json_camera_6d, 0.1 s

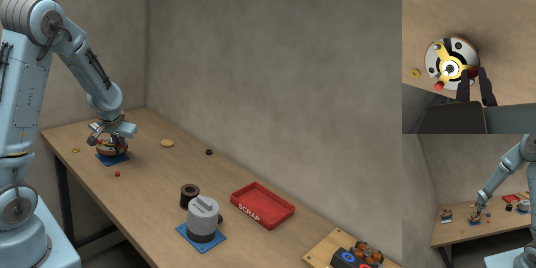R -285 26 1102, 1 71 71, 95 21 -24, 15. Camera 633, 9 -89 -46
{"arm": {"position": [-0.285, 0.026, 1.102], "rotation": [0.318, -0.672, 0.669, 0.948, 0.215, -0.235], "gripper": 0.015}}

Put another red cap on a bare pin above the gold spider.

{"arm": {"position": [-0.285, 0.027, 1.103], "rotation": [0.318, -0.671, 0.669, 0.948, 0.215, -0.235], "gripper": 0.000}}
